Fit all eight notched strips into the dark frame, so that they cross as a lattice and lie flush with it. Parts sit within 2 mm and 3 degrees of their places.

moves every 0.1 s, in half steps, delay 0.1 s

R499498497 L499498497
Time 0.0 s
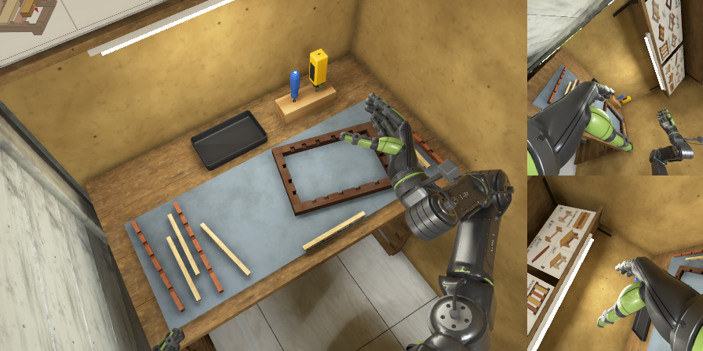C559 R537654368418488556555511583096t515488623i521606624m504606625r487607622l472604602e611704353 L461685265574491566566491425096t515512623i521394624m504394625r487393622l472396602e463760204

R499494497 L499494497
R501484498e500486500 L501486498e500486500
R501470498e505468498 L501472498e503474499
R499458496e500460500 L501458496e500462500
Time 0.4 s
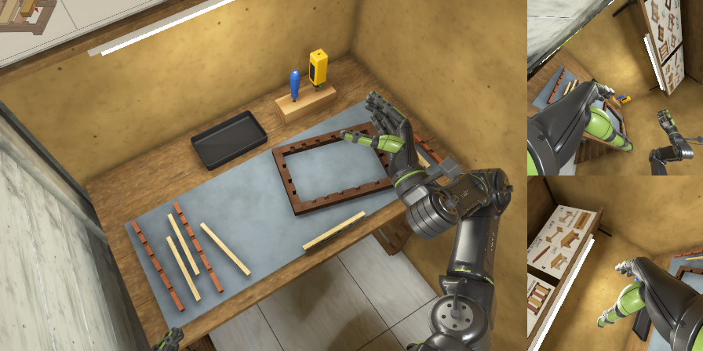C559 R537652368418488556555511583096t515488623i521606624m504606625r487607622l472604602e610704353 L461683265574491566566491425096t515512623i521394624m504394625r487393622l472396602e463759205

R499448496e485462505 L499450496e493454502
R499448497e485462505 L499450497e493454502
R499456497e495462502 L498458499e500458500
R499456496e500460500 L499458497e500460500
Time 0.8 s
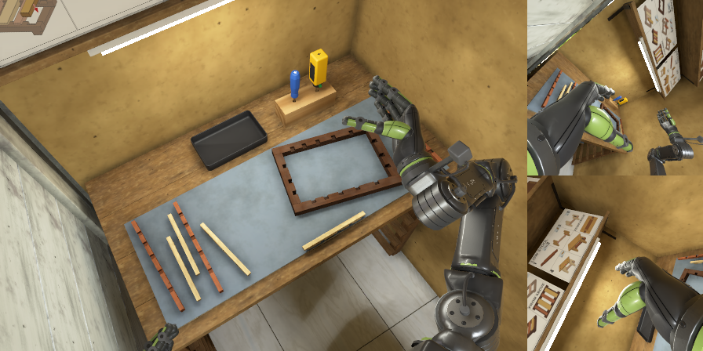C559 R537642368418488556555511583096t515488623i521606624m504606625r487607622l472604602e608695354 L461673265574491566566491425096t515512623i521394624m504394625r487393622l472396602e461749205

R499458496e503458499 L501460496e502462501
R501460496e503460499 L501460496e503462499
R501458496e500460500 L501458498e500460500
R499458496e500460500 L501458498e500460500
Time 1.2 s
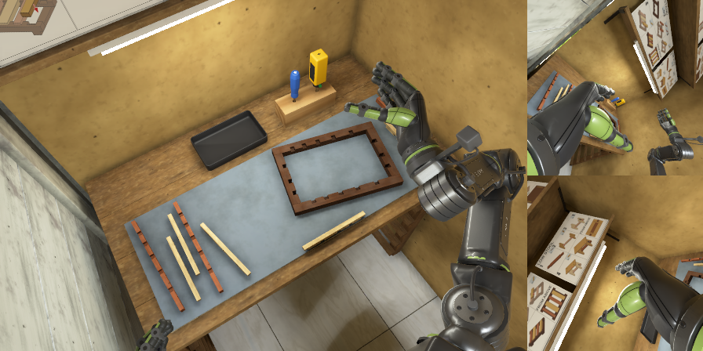C559 R537633368418488556555511583096t515488623i521606624m504606625r487607622l472604602e608686354 L461664265574491566566491425096t515512623i521394624m504394625r487393622l472396602e462740205

R499458497e503460499 L499460496e503462499
R501456498e503458499 L499458496e503460499
R501456496e503458499 L501458496e502460501
R502464494e510458495 L501464496e506466500
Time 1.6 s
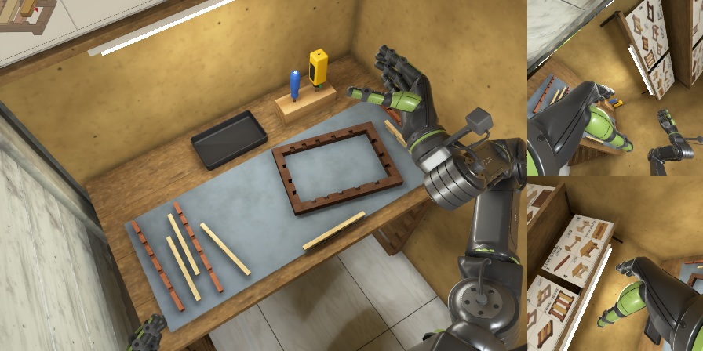C559 R537624368418488556555511583096t515488623i521606624m504606625r487607622l472604602e609677354 L461655265574491566566491425096t515512623i521394624m504394625r487393622l472396602e462731205

R502476494e518464491 L501476496e510476497
hold
R501496496
hold
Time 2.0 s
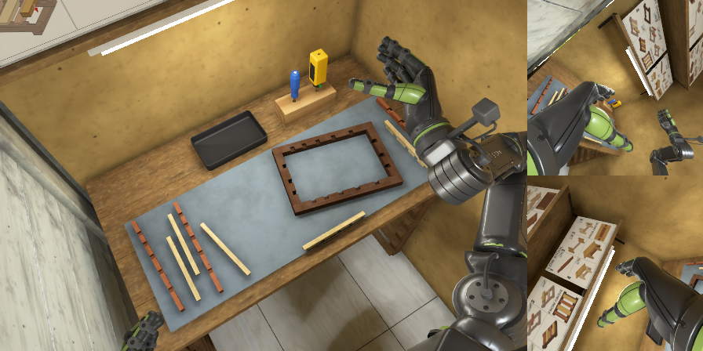C559 R537620368418488556555511583096t515488623i521606624m504606625r487607622l472604602e611670353 L461651265574491566566491425096t515512623i521394624m504394625r487393622l472396602e463726204

hold
hold
B501499500
B509495499
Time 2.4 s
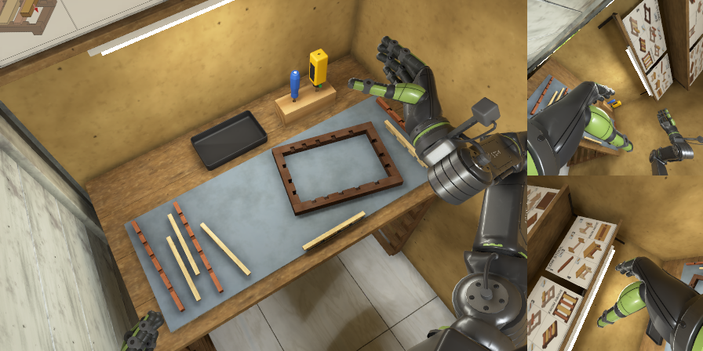C559 R537620368418488556555511583096t515488623i521606624m504606625r487607622l472604602e611670353 L461651265574491566566491425096t515512623i521394624m504394625r487393622l472396602e463726204

B522487499
B534480498
B543475498
B546473497
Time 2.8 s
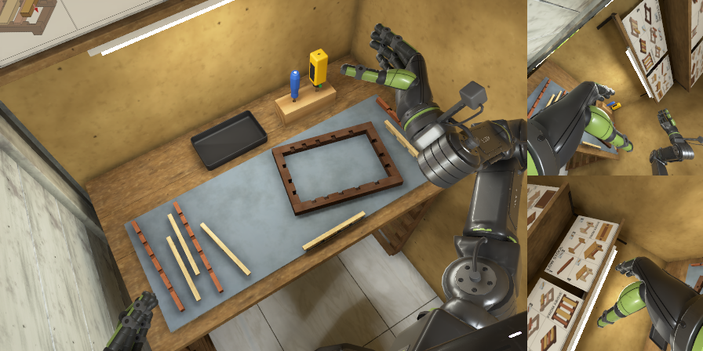C559 R534619378418487556555511583096t515488623i521606624m504606625r487607622l472604602e607670362 L457650275574491566566491425096t515512623i521394624m504394625r487393622l472396602e459726214

B543475498
B534480498
B521487499
hold
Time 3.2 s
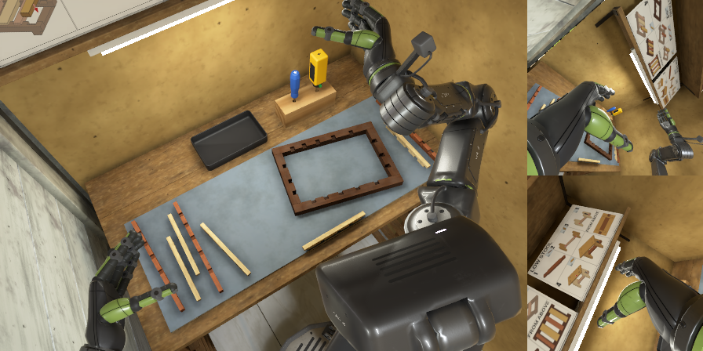C559 R525621401419488557556511582096t515488623i521606624m504606625r487607622l472604602e599670383 L448651299575491565565490424096t515512623i521394624m504394625r487393622l472396602e449726236

hold
hold
hold
hold
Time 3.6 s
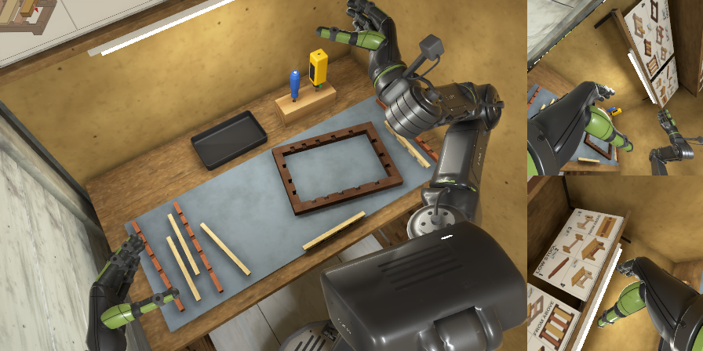C559 R527619397419487557556511582096t515488623i521606624m504606625r487607622l472604602e599670383 L449650295575491565565491424096t515512623i521394624m504394625r487393622l472396602e450726236

hold
hold
hold
hold
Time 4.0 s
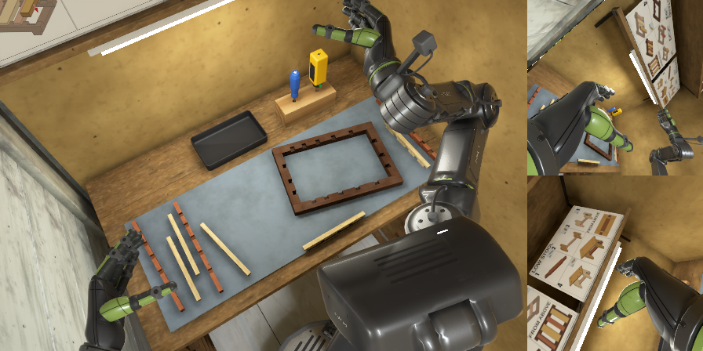C559 R525620400419488557556511582096t515488623i521606624m504606625r487607622l472604602e599670383 L448651298575491565565491424096t515512623i521394624m504394625r487393622l472396602e450726236

hold
hold
Rr500498500
Ri501500500m501500500r500475500l501490505
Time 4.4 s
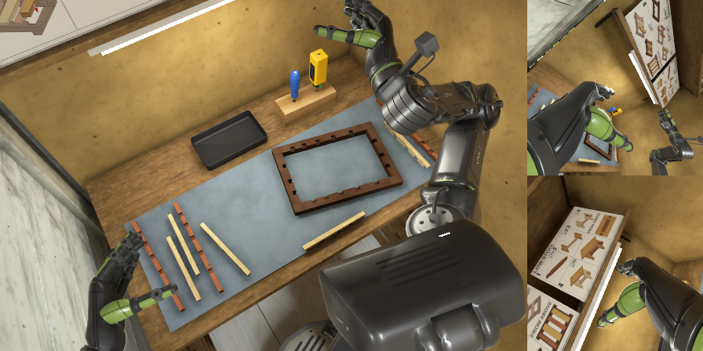C559 R526620399419488557556511582096t515488623i521606624m504606625r487607622l472604602e599670383 L448651297575491566565491424096t515512623i521394624m504394625r487393622l472396602e450726236

Ri502500500m502500500r501445484l504460505
Ri502500500r502441459l507438483
Rr502462446l506448457
Rr501487462l503476456
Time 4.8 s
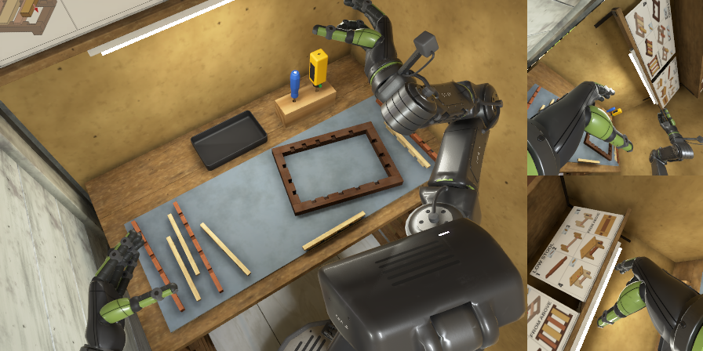C559 R526620399419488557556511582096t515488623i523605624m506606625r489541583l478542587e599670383 L449651297575491565565491424096t515512623i521394624m504394625r487393622l472396602e450726236

Rr501499484l500498473
Rr501500496l500500493
R501500498t500506501i501491501m500493500l501501496
R503508499497498497500t500512501i501485501m500488500r500500499
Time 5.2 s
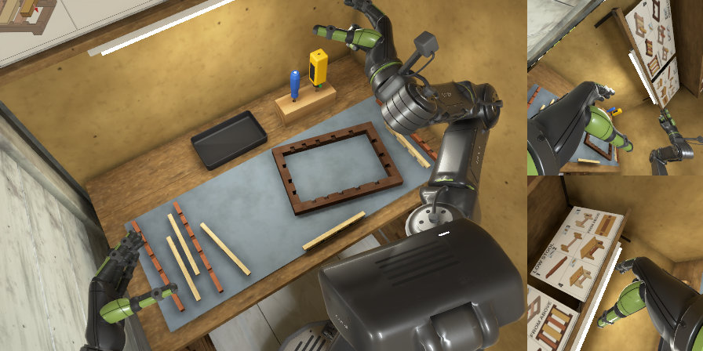C559 R526620399419488557556511582096t515488623i523605624m506606625r490540567l478538562e599670383 L448651297575491566565491424096t515512623i521394624m504394625r487393622l472396602e450726236

R508514496492496493500t500513501i500486501m500488500
R513522492487494489500t500513500i500489500m500488500e523502487 Le500500500
R518528489485494489500t500512500i500489500m500488500
R522536492482492485500t500513500i500490500m500488500
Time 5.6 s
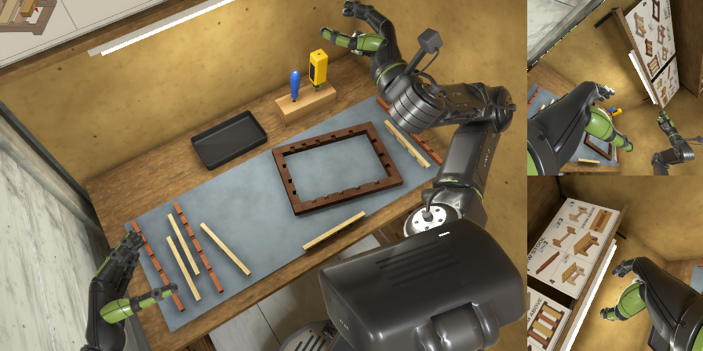C559 R528625399416497555554514583070t515504624i524587626m506590625r490540566l479539559e604669380 L449651297575491565565491424096t515512623i521394624m504394625r487393622l472396602e450726236

R526544492477488482500t500513500i500489500m501488500e472560507
R528550491474486478500t500511500i500488500m501488500e490546499
R531548489475486479500t500510500i500488500m500488500e505534491
R530548491475484479500t500509500m500488500e518530485
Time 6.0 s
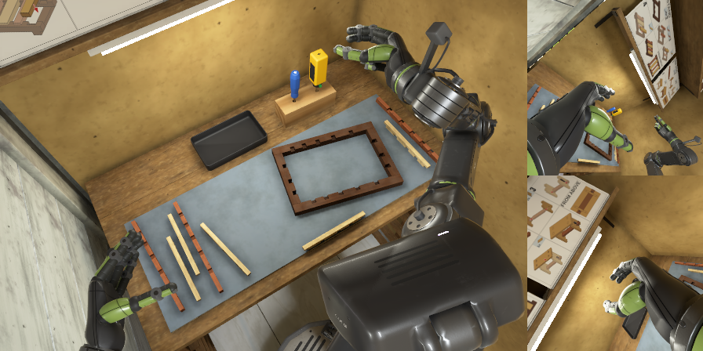C559 R534638397412520543547523585037t515520624i524571626m507573625r490540566l479540559e600682381 L448651297575491565565491424096t515512623i521394624m504394625r487393622l472396602e450726236

R529550495475482479500t500509500i500494500m500495500e527526477
R528556505478482478500t500503500i500496500m500494500e528538474
R530564517483482475500t500504500m500497500e523548470
R532570530486484472500t500502499i500497499m500497499e524552466
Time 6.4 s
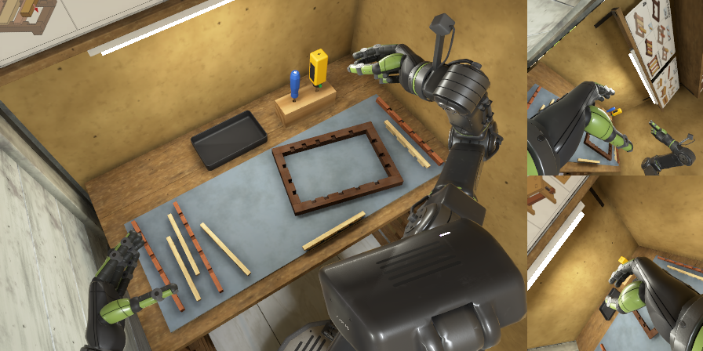C559 R541652398413541526540530587023t515527625i524565626m506565626r490540566l479540559e606692375 L449651297575491566565491424096t515512623i521394624m504394625r487393622l472396602e450726236

R534574543492486474500t501509497i499495498m500496498r500500498l500500498e534548455
R535574554499490477500t500502500i500499500m500498500r499500500l500499500e542546444
R533572558509496480500t500505499i500498499m500497499r500500499l500500499e536548443
R533568560518502483500t500508498i500496499m500496499r500500497l500500497e521554444
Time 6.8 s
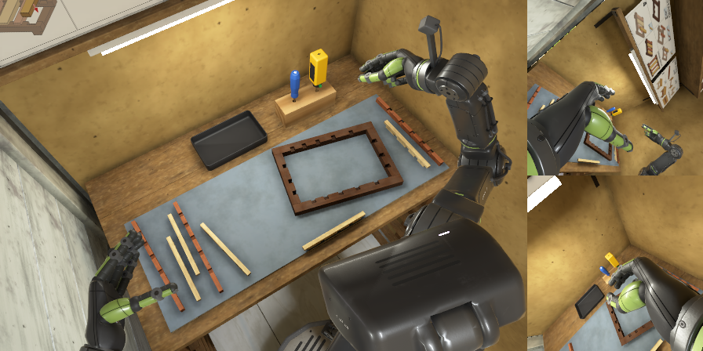C559 R548668408419556518537526589015t516532623i523562625m506562625r490540565l479539559e612700367 L449651297575491565565491424096t515512623i521394624m504394625r487393622l472396602e449726236

R532568561522504484500t500498501i500502501m500502501r500500501l500500501e508560444
R531568563524506485500e500558445
R532568568524508485500i500504501r500500502l500500502e492556449
R530564567524508485500
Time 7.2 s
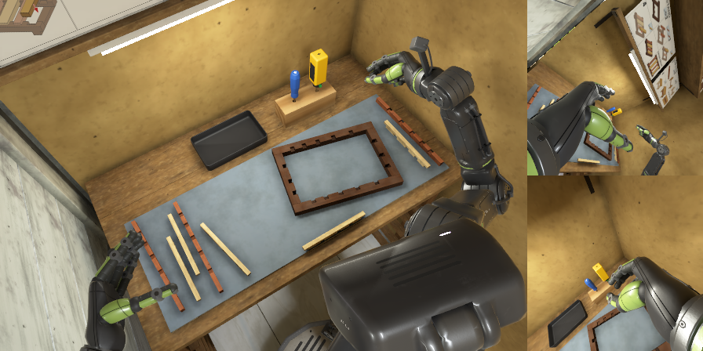C559 R556684423427561529542507591016t515532624i524563626m506563625r490540566l479539559e614712354 L448651297575491566565491424096t515512623i521394624m504394625r487393622l472396602e450726236

R531564565524510485500
R533566564525514483500
R533566564523516482500
R535566560519516481500
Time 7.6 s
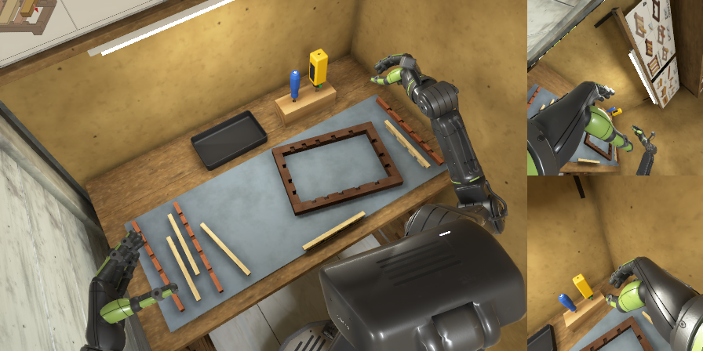C559 R564700439438564546549486586018t515530624i524563625m506563626r490540566l478539559e613721345 L449651297575491566565491424096t515512623i521394624m504394625r487393622l472396602e450726236

R536566556516520478500e485520489
R535562546508524475500e482516496
R535556533502526475500e478516503
R533548522494526479500e477510511
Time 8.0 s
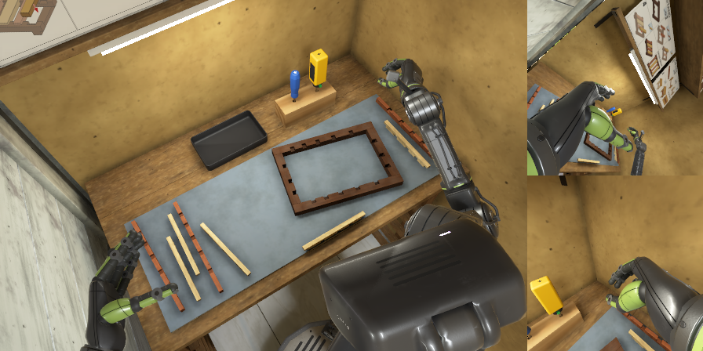C559 R575717451462570560559469575018t515530624i524564625m506564626r490540566l478539559e609726342 L449651297575491566565491424096t515512623i521394624m504394625r487393622l472396602e450726236

R528538510485526482500e483502520
R525528500480526485500
R523524493475524485500
R525524489473522487500
